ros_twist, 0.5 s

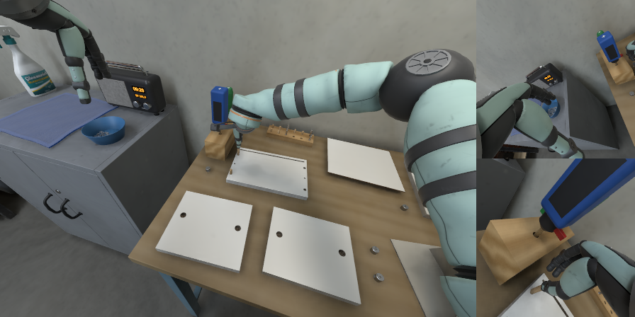R 652 -157 59, 4 -1 -100, 97 -25 4, 16, tips 13 26 105, 20 54 106, 6 54 105. L 523 124 317, 0 0 -100, -100 0 0, 81, tips 13 10 103, 18 -89 104, 3 -90 105. Base. Head -14 32. Camera 179 -22 440, 71 -21 -68, -24 -97 5

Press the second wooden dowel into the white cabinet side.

right_twist: {linear: {x: 0.000, y: 0.001, z: -0.027}, angular: {x: 0.00, y: 0.00, z: 0.00}}
right_gripper: {position: 0.016}
right_thumb: {thumb_x: 0.000, thumb_y: 0.000, thumb_z: 0.000}
right_index: {index_x: 0.000, index_y: 0.000, index_z: 0.000}
right_middle: {middle_x: 0.000, middle_y: 0.000, middle_z: 0.000}
left_twist: {linear: {x: -0.001, y: 0.000, z: 0.000}, angular: {x: 0.00, y: 0.00, z: 0.00}}
left_gripper: {position: 0.081}
left_thumb: {thumb_x: 0.000, thumb_y: 0.000, thumb_z: 0.000}
left_index: {index_x: 0.000, index_y: 0.000, index_z: 0.000}
left_middle: {middle_x: 0.000, middle_y: 0.000, middle_z: 0.000}
cmd_vel: {linear: {x: 0.000, y: 0.000}, angular: {z: 0.000}}
head: {pan: 0.00, tilt: 0.00}
